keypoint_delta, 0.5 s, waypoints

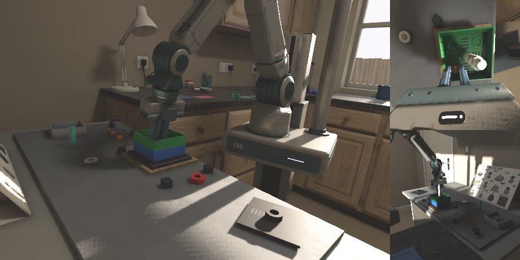R -91 210 648, -15 98 17, 75 0 66, 18. Camera 295, 2 26 97, 100 -7 0

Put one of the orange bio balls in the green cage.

R500500500489500489512499509
